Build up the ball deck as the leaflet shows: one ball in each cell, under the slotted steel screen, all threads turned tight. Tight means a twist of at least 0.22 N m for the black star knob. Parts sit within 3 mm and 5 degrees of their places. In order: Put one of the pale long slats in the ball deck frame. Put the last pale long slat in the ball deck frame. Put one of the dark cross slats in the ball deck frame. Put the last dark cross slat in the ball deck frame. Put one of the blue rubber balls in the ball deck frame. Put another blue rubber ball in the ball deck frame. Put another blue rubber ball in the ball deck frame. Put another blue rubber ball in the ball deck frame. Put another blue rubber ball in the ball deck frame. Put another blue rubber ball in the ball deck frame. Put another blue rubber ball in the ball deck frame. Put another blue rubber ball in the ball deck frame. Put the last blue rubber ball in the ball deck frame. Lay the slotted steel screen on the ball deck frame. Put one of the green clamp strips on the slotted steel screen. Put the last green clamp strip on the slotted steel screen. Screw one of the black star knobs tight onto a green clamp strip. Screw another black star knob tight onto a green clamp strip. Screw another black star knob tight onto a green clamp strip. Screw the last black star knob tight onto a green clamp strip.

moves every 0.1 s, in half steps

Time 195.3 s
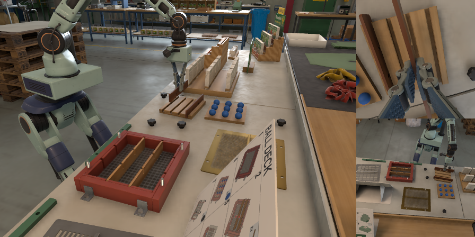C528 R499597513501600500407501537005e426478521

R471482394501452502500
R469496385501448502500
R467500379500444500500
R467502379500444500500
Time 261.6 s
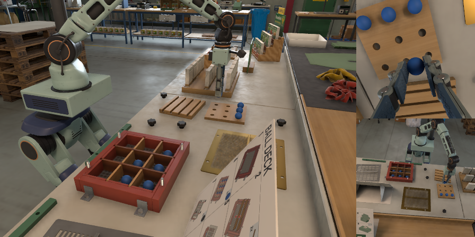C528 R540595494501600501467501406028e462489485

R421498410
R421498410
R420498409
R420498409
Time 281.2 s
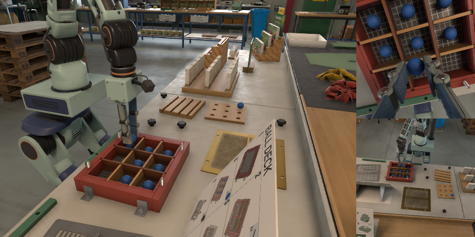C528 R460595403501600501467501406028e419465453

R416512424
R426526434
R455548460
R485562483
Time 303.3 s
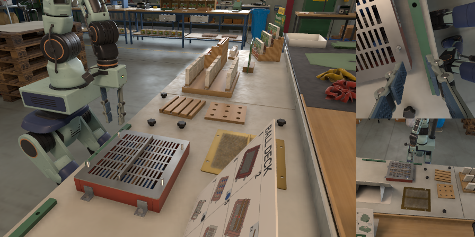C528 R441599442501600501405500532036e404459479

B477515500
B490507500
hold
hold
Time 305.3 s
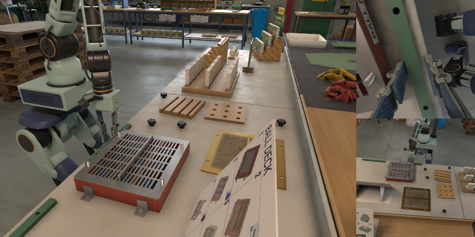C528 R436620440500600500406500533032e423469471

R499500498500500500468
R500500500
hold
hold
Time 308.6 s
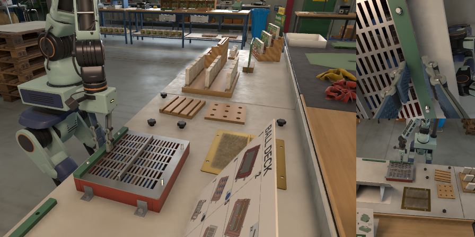C528 R440607411500600499405500532022e424470466

hold
hold
hold
hold
R500478500
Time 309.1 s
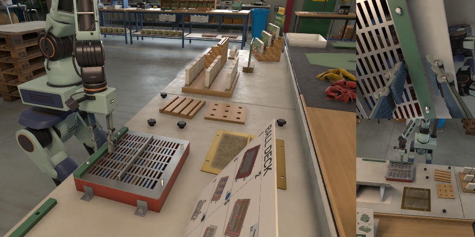C528 R440608411500600499405500532036e424471466

R498456496
R488444477
R476446454500500500503
R462468425
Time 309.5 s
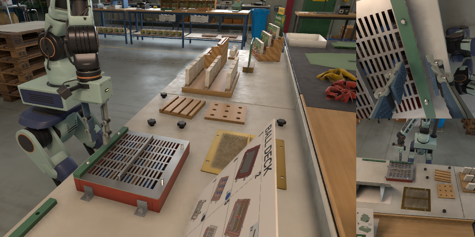C528 R437597407500600499405501532036e419467469

R449494405502500499504
R446508398
R444508394
R444506394
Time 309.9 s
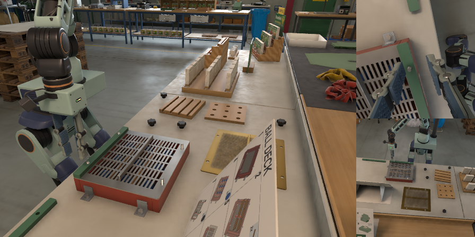C528 R426596385501600500405501532040e420473454

R445506396498500501503
R446506398
R445506396
R448506403e490552431
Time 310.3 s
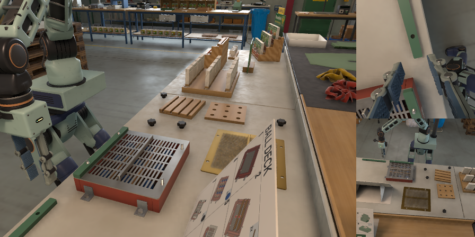C528 R413597362500600500405500532043e418483438

R453506412
R467510436
R477514460
R490512480500500500500
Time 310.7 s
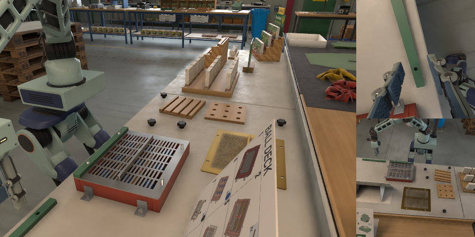C528 R405600348500600500405500532043e415492427

hold
hold
hold
R498512487
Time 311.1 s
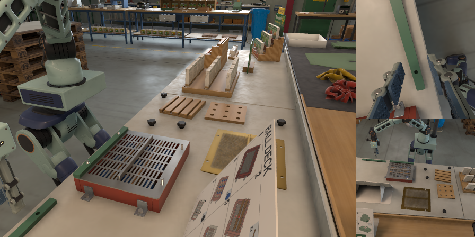C528 R405600347500600500405500532043e415493426

R498528474498502501500
R497544463
R498550461499502498500
R499552467
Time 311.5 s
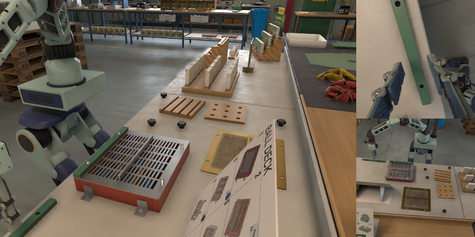C528 R404608340500600500406500533043e414502419

R498548479
R499542489
R500534496
R500522500
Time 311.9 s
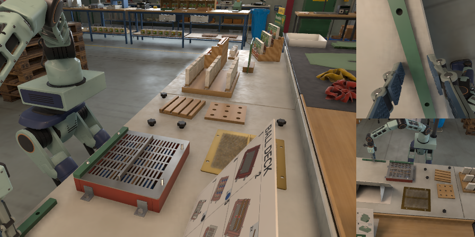C528 R404618337500600500406500533043e414509415

hold
hold
R503498501500500500460
R503500501500500500460
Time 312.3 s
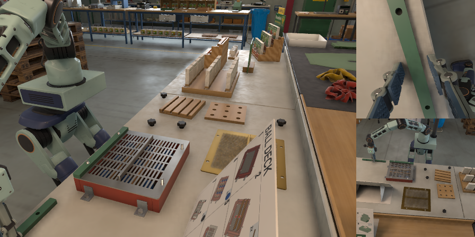C528 R404619337501600500406501533042e414509415

R500500500500500500460
R498500501500500500467
R500500500
hold
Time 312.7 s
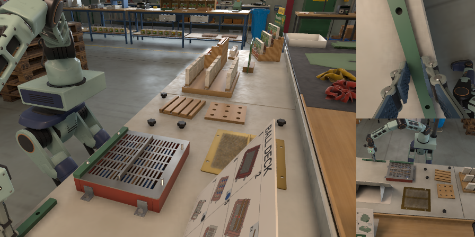C528 R404619337501600499406501533022e414509415

hold
hold
R500476500
R500450500
R500426500
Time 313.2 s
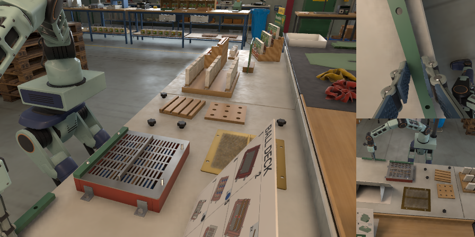C528 R404612337501600499406501533022e414506416

R505416502
R526420516
R553434534
R583460552
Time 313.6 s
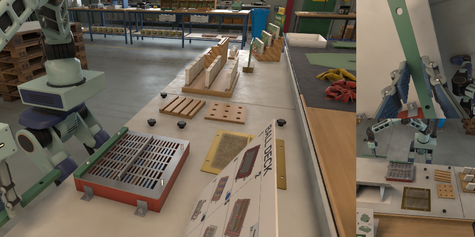C528 R412596342501600499406501533022e416497423

R599486562
R602500564
R602498564
R604498568
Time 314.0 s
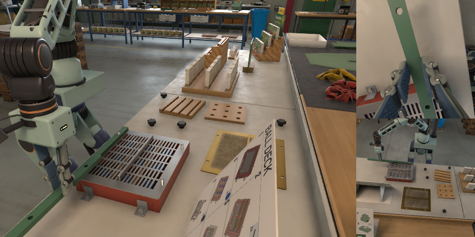C528 R435596356501600499406501533022e426490435

R607498569e550490553
R604498564e548494550
R605500565500498500500e540496547
R603500566
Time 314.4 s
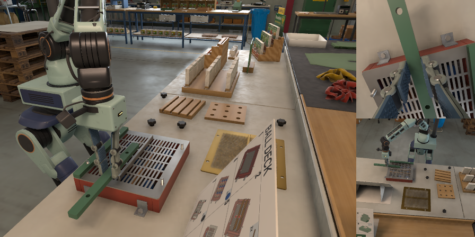C528 R458596371500600499405500533022e436488446

R604500568
R605498565
R603500566
R599500562
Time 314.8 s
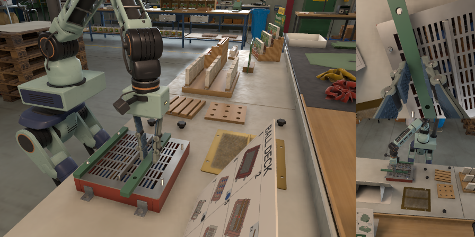C528 R481596385500600499405500533022e444490456

R589500556
R563510540
R540520525
R517516511
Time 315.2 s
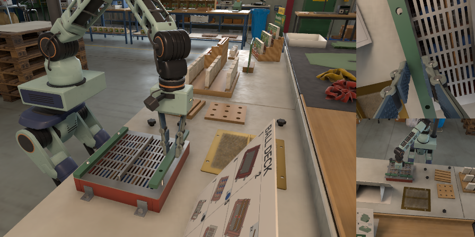C528 R494599393500600499405500532022e449493460

hold
hold
hold
R500510500
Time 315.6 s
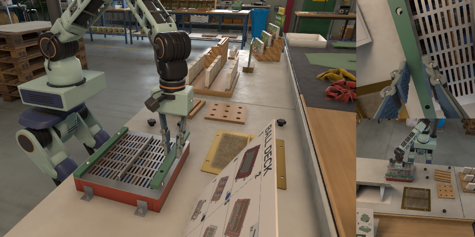C528 R494599393501600499405501532022e449493460

R498520501
R498524501
R498524501
R500524500
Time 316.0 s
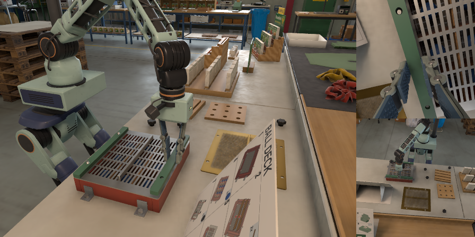C528 R494604393501600500405501532022e451495459

R500522500
R500512500
hold
hold
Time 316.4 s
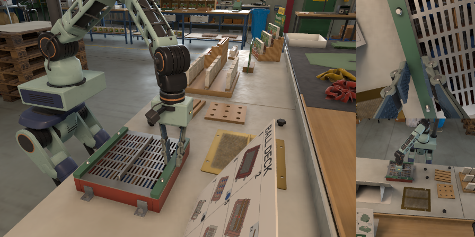C528 R494606393501600499405501532022e451496459

R500504500500500500514
hold
hold
R500498500
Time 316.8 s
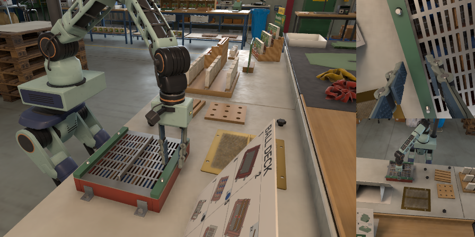C528 R494607393501600499405501533036e451497459

hold
hold
hold
R500478500
R500454504500498500500
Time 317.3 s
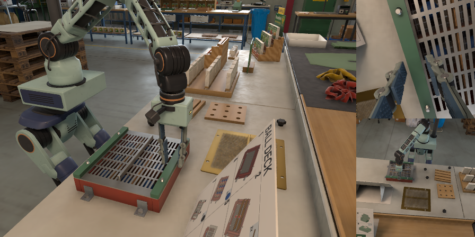C528 R494605393501600499405501532036e451496459

R496444531500486500500
R494452564500472500503
R492472594501458502500
R488490614501448502500
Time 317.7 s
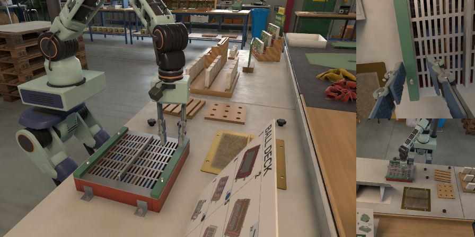C528 R493595405501600499401501513039e445485468

R488502621501444502500
R488502621501444502500
R488502623501444502500
R488502621501446502503
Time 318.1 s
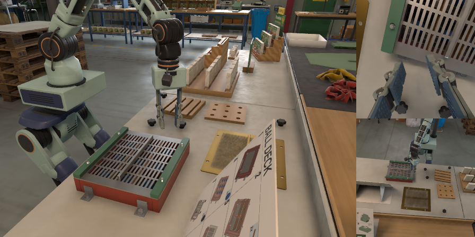C528 R490596432501600499404501472039e436475479

R488502621501446502500
R487502619501446502504
R487502619501446502500
R488502623501444502500
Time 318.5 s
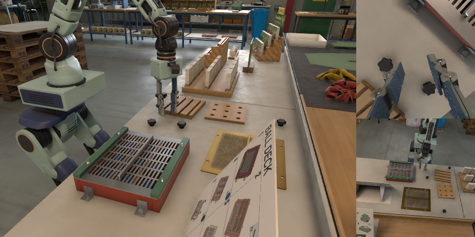C528 R488597458501600499424500435043e428469488

R488502623501444502500
R489502620503446501500
R488502618503446501500
R488502621501444502504e486494534
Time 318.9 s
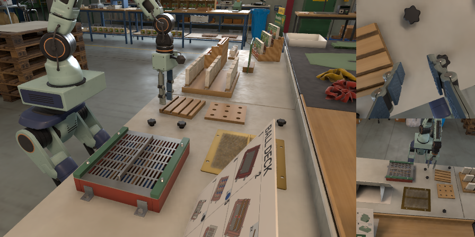C528 R485597485500600499457499410043e423466495

R488502621500446500500e490496537
R488504621502446499504
R487504619503446501500
R488502621501444502500
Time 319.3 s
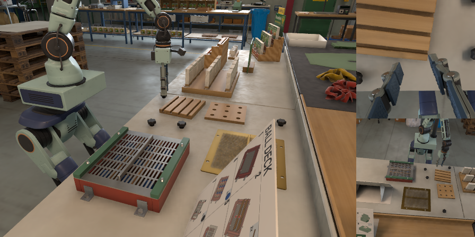C528 R483598512501600499498499400047e421466502

R489502620501446502500
R488504621503446501500
R487504612503450501503
R488504605502452499500
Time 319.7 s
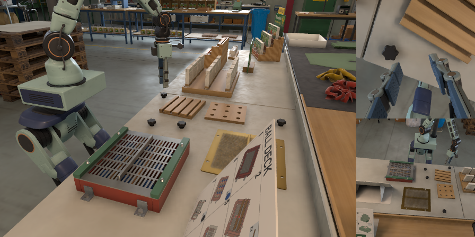C528 R481598537500600499538499408050e423468510

R493516573500466500500
R497528538501482502500
R499522516503494501500
hold
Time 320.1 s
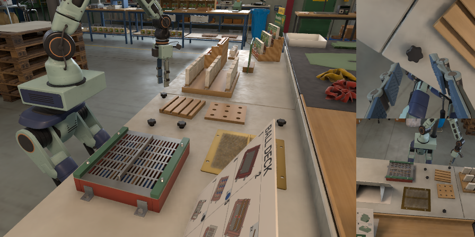C528 R480603548500600499553499415050e427472514

R498498501502500499500
hold
R502504499
R502522499
